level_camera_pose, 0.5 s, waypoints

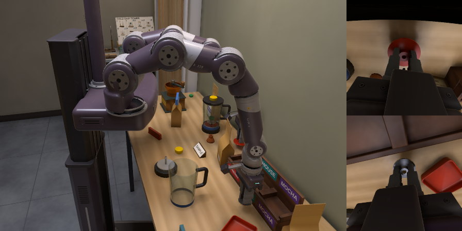R 264 688 710, 0 100 0, 24 0 -97, 16. L 340 696 1112, 1 100 0, 13 0 -99, 21. Base. Camera 746, 1 46 89, 100 -1 0
R566672428500600500524500403016 L585674528501600500513500401021 B500500500

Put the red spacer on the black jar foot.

R570638422500600500486500401000 L577644528500600500498500400000
